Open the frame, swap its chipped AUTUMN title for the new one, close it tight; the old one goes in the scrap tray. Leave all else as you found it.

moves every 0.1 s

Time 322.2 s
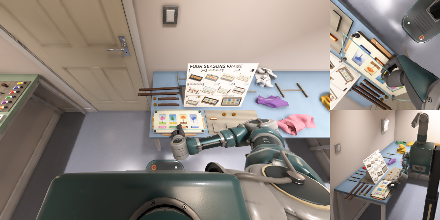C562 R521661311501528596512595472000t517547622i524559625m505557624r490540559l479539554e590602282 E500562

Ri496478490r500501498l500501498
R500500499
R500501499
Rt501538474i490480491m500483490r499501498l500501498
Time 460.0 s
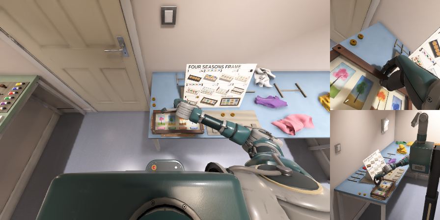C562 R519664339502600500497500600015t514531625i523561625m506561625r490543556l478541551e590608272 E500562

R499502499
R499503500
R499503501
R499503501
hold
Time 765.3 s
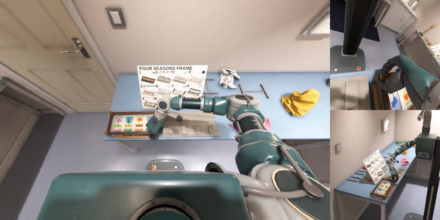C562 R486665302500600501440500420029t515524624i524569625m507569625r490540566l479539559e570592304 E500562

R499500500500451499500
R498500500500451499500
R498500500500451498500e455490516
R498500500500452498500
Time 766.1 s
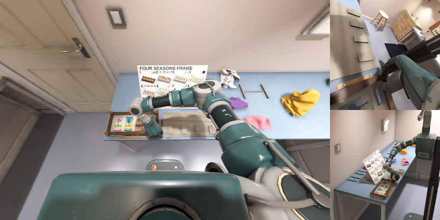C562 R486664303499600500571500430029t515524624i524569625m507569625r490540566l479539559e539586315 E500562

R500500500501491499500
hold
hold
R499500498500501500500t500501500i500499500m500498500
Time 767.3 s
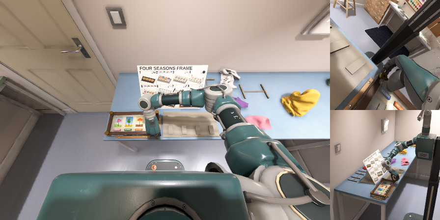C562 R486665302500600501515501401017t514531623i523563624m506563624r490540564l479539558e550589312 E500562

R501499497500552501500t503518494i499492498m499492497r500500497
R501499497500552501500t504520493i499491497m499491496r500500497l501501498e547507482
R500499496500552501500t504521492m500490496l500500498
R499499497500553501500r500500497l500500498
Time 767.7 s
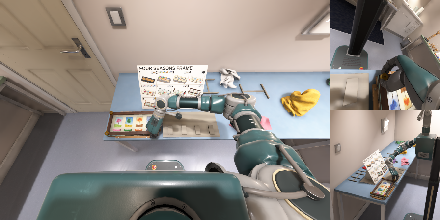C562 R486665302501600500441501420016t514531623i523559623m507566625r490540561l479540555e569592305 E500562

R498499497500553501500i499496499m499486494l500500498
R497499499500552501500t503521492m498482493r500501497l500501498
R495498501501552501500t500517494i499497500m498484495l500501498e529521459
R495498505502551501500i499496499m497485494r500501498l500501498e522533449
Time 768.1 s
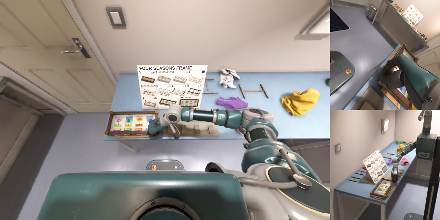C561 R485665299500600498401500484000t518547618i523557623m509562625r490541558l478541552e585598292 E500562

R498498508502550500500t496486506i501506503m499500500r500500508l500499507e513533449
R499498511503549500500i501506502
R500499513503533500500t498485505m498501500
Rr500500502
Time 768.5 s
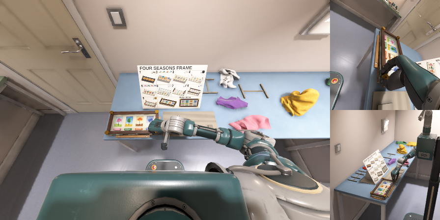C561 R485664301499600499408499538017t515532625i523562625m508566626r490540566l478539559e587611273 E500562

Rm497497499
R500501500501501499500m497497498
R500500498m498497498
hold
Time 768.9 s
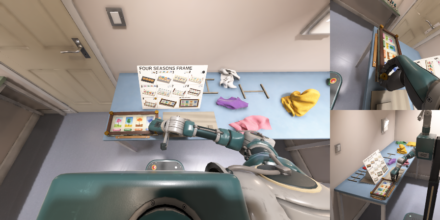C562 R485665301500600500408500539019t516530625i523563625m505565625r490540566l478539560e587611271 E500562

Rt499502499
Rm500496499
Rt499499499i500503500m501499499
R499500499500498500500t499494499i500506500m500503499
R499500499500495500500t499493500m500504499
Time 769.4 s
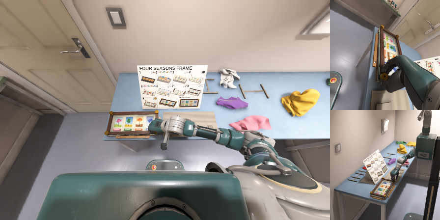C562 R485665301500600500407500537024t515527624i523567625m505566625r490540566l478539560e587611272 E500562

R500500499500487500500t500495500
R500500499501477499500t500499501m501502501
R500500500501465499500
R500501500500456499500
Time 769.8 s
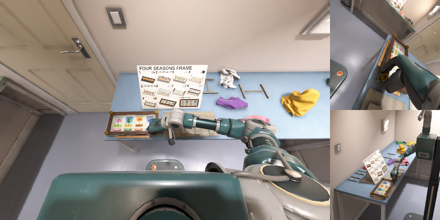C562 R486665302501600501400501497029t515524625i523569625m506569625r490540566l478539560e587604282 E500562

R500501501499451499500m501500500e483477541
R500500501499449499500
R500500500499447500500
R500500500500446500500
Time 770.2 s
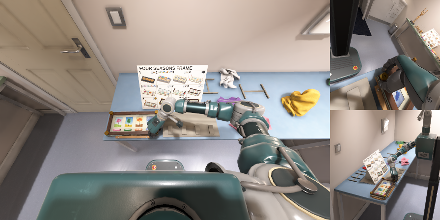C562 R486665302500600501430500428029t515525625i523569625m506568625r490540566l478539560e577596298 E500562

R499500500500446499500
R498500500500445499500m500501501
R498500500499445499500
R498500500500445498500e450489519
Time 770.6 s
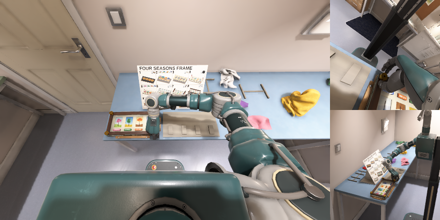C562 R486665302499600500504500400029t515525625i523569625m506569626r490540566l478539560e558594308 E500562

R498500500501445498500
R497500500500446499500
R498500500500454499500
R498500499501467499500
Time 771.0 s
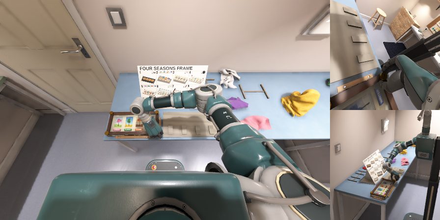C562 R486665303499600500569501428029t515525625i523569625m506569626r490540566l478539560e542590313 E500562

R499499499501482499500
R499500499500493499500e492495503
hold
hold
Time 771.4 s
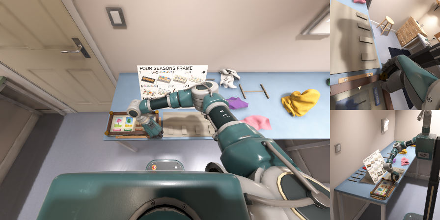C562 R486665303500600500577500436029t515525625i523569625m506569626r490540566l478539560e538587314 E500562

Rt500502500m500499500
R499499499t500506500i500496500m500494500
R499499499500502500500
R500499499500504500500i500495500m500495500
R500500499500508500500t500502499i500499500m500498499
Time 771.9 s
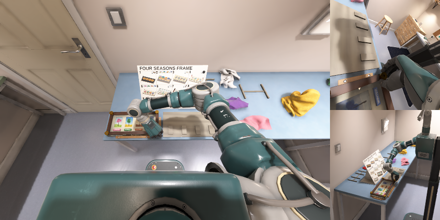C562 R486665303500600500574500433020t515530625i524564625m506565626r490540566l478539560e538588314 E500562

R500500499500517500500t501509497i500497499m500495497r500500498l501500498
R500500499500528500500t502516495i499495498m500492496r500500497
R501500499500540500500t502516495i499494498r500500497l501500497
R502499498500548500500t503517495i499493498m499491497r500500497
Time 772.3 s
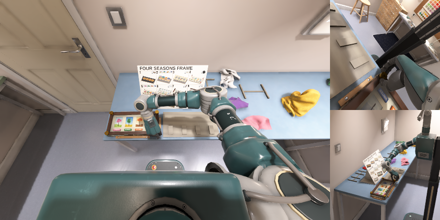C562 R486665303500600500534500406017t514532624i524564625m507564625r490540563l479539557e546591312 E500562

R502499497500552501500t503519493i499492497m499490496r500500497l500500498e543509488
R502499497500552501500t504522492i498491497m499489496r500500497l500500498
R501499497500552501500t504523491r500500497l500500498
R501499496500553501500r500500497l500501498
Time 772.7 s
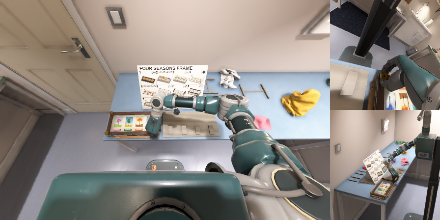C562 R486665302500600500457500410016t512532624i523562624m506565626r490540560l479540554e565595305 E500562

R500499496500553501500m500488494l500501498e545504475
R498499497500552501500t507522492i500495499m499485494r500501498l500501498
R496499499501552500500t506520493i500498499m498484493l500501498
R495499501501553501500t501517493i500497499m498484494e529518460
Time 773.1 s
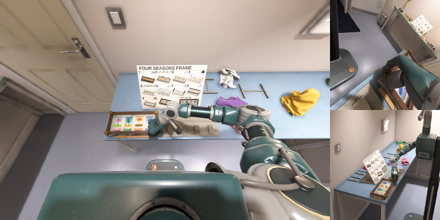C561 R486665300501600499406500465001t520546620i522557623m508565626r491541557l478541552e582597294 E500562

R496499505502553501500t495487504i501506503m499496499r500500509l501498507e522526453
R498498509502552500500m499498499e512529451
R499498511503542500500t498485505i501504502m498498499e504525459
R500498513503523500500m496497499l500500502
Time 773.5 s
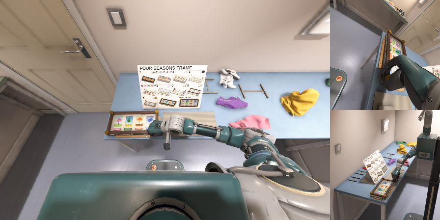C561 R485665300499600499404500529016t515532624i523562626m508563625r491541566l479539559e587609276 E500562

R499501502500499500500t500499500
hold
hold
R501501497m500496499
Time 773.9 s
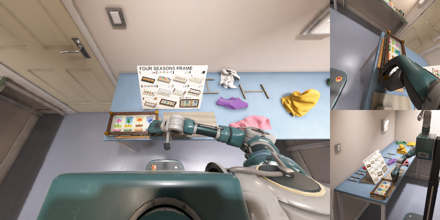C562 R485665298499600497403500525017t515531624i524562626m505564626r491541566l479539559e588609274 E500562

hold
Rm500495498
hold
R501501501500499499500t500494500i500505500m500500498
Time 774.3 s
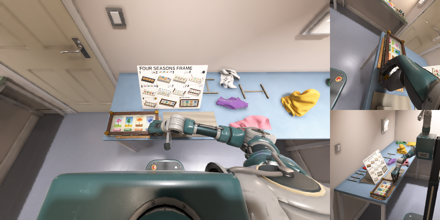C562 R485665298499600497403500525017t515531624i524562626m505564626r491541566l479539559e588609274 E500562

R502501506502497498500t500493500i500506500m501502498
R503501509503491498500m501503498
R502501506501481499500i500503500m501502499
R501501502500470499500
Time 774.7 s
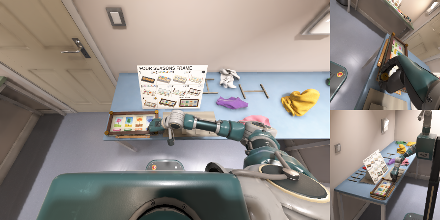C562 R486665301501600499400501504028t515525624i524569626m506568624r491541566l479539559e588605280 E500562

R500501501500459499500
R500501500500452499500m500501501e479483536
R500500500500449500500
R499500500499448500500
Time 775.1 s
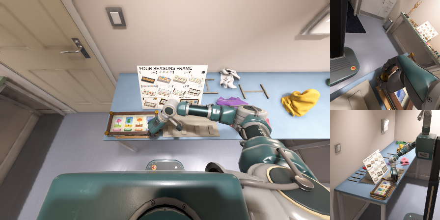C562 R486665302500600500421501438029t515525624i524569626m506568624r491541566l479539559e580598294 E500562

R499500501499448499500
R499500500499448499500m500501501
R499500500500449499500
R498500501500449499500
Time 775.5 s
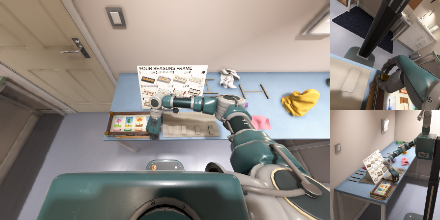C562 R487665302500600500477500403030t519524624i524569626m506569625r491541566l479539559e563596305 E500562

R496500501500448499500t496501500
R495500500500448499500t492500500e455488516
R494500500500448500500t488498501e457488513
R493499499499454500500e464489509
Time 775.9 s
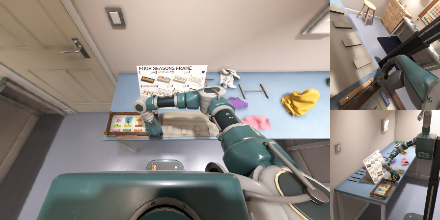C562 R487665303501600500557499418020t527534622i524569626m506569625r491541566l479539559e544591312 E500562

R492499498499465500500t484491502
R495500498500478499500t486491500
R499501499500490500500t490493500
Rt501499500
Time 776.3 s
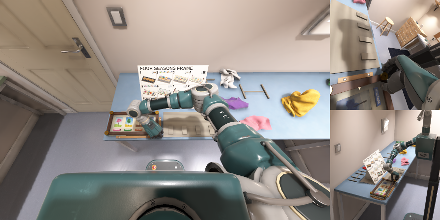C562 R486665303500600499577499436032t507522624i524569626m506569625r491541566l479539559e538589313 E500562

Rt506502500
Rt507503500
R499500499
hold
R499501499
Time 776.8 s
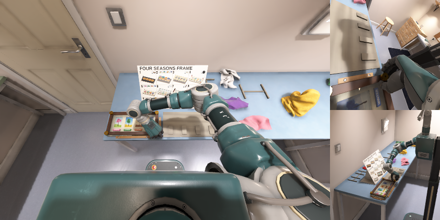C562 R486665303501600499577499436029t515525624i524569626m506569625r491541566l479539559e538589313 E500562

hold
hold
hold
R499499499t500504500i500494500m500495500
R499498499500501500500
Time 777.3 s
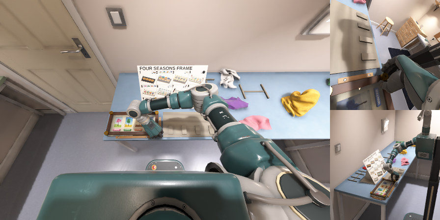C562 R486665303501600499577499436027t515526624i524568626m506568625r491541566l479539559e538589313 E500562

R499498500500504500500t500504500i500494500m500495500
R500499500501508500500t501500500i500499500m500499500
R500500499501518500500t501505499i500497499m500496499r500500499
R501500499500529500500t501514496i499494498m499492497r499500497l500500498
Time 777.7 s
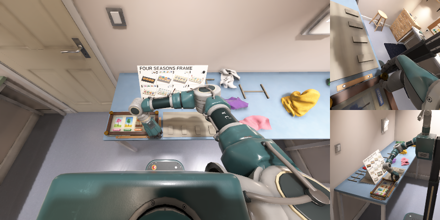C562 R486665303501600500567500426021t514528624i524563625m507566626r491541566l479539559e540590313 E500562

R501500499500540500500t503523492i498489496m499488495l500500497
R502500499500548500500t505524491m499487494r500500497l501500497e536509491
R502500499500552500500t508524491i498488496m499486494r500500497l501501497
R502500499500553500500t506521493
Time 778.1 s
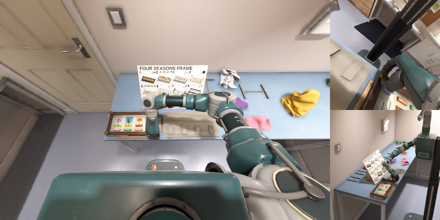C562 R486665302501600499496499400015t511533623i523561625m506565625r490541562l479540555e555594308 E500562

R501500498501553500500r500500497l500500498e547508480
R501500498501553500500l500500498
R501500498500553501500t506520493i498490496m500488495r500501497l500500498
R499500499501553501500t507517495i499494498m500488496l500501498
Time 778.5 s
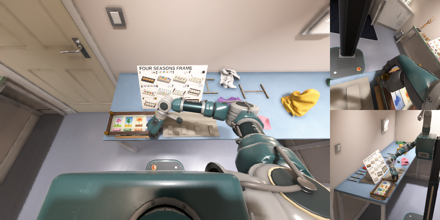C562 R486665301501600499427500432014t509532623i523556623m507567626r490541559l479540553e574598299 E500562

R498500500501552500500t507515496i500498499m499488496r500501497l500501498
R496499501501551501500t506513496i500500501
R495499503502551501500t501495502i501509503m498495499r500499506l500499505e522521457
R496499507503552500500t500490503m498494499e513530450
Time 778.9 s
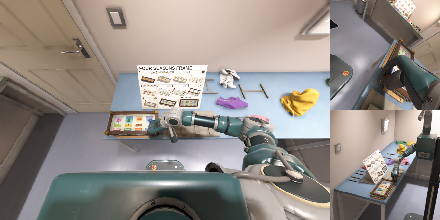C561 R485665299501600497400501500009t516537623i523558625m509565626r490540560l479540554e586604285 E500562

R498499510503545500500
R500499513503525500500t500496501m497495499
Rr500500502l500500502
R500502502500499500500t500501500m496497499
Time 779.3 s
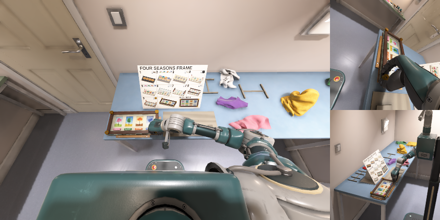C561 R485665301500600498405501530018t515530625i523562625m507564626r490540564l478539558e587611273 E500562

R499503493498497500500m497495498r500500502
Rl501500501
Rm499496498
hold
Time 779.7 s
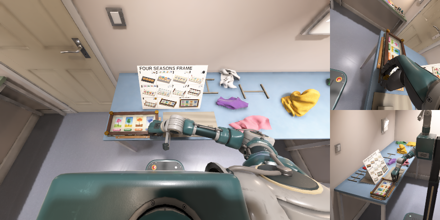C562 R485665298500600496404501528017t515531625i523562625m504564626r490540566l479539559e587611273 E500562

Rm500495498
Rt500499500i500501500m500496498
R502502502501499499500t500494500i500506500m500501499
R503502507503496499500m500502499
R503501508504488499500m501503499
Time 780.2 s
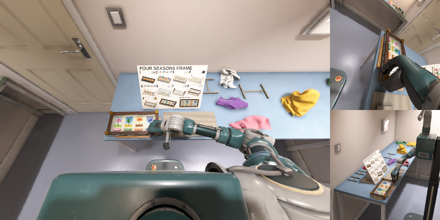C562 R485665300500600498403500525025t515527625i523567625m504566625r490540566l479539559e587610274 E500562

R502501504502479499500
R501501502501467499500i500501500m501501500
R501501501500455499500m501501500e488477540
R500501501500449499500m502501501
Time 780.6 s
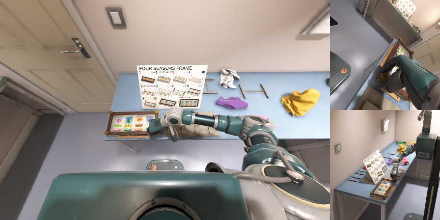C562 R486666301501600500401501488028t515525625i523569625m505568624r490540566l479539559e585602287 E500562

R500501500499448499500
R500501500499447499500m501502501
R499501500499447499500m501502502
R499501500499448499500m500503502
